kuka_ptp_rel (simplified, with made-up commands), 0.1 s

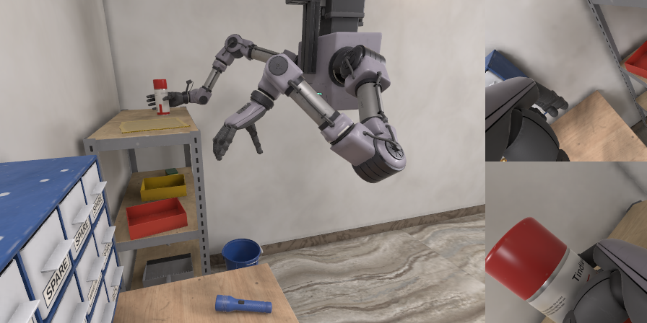R joints -58 141 89 127 55 95, 689 -446 1379, 67 74 -7, 74 -67 0, 92, tips 15 -5 125, 25 101 126, 5 104 126, -16 104 122, -39 100 104. L joints 22 47 127 -134 101 -154, 445 286 1287, 0 0 -100, -100 0 0, 96, tips 15 12 123, 26 -105 124, 5 -106 125, -16 -106 122, -40 -102 103. Torso joints 680. Base. Camera 600 975 1492, -22 -92 -31, -97 24 -2

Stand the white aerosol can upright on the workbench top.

R: GRIP(96.0)
R: SET_thumb({thumb_x 0.0, thumb_y -1.5, thumb_z -0.6})
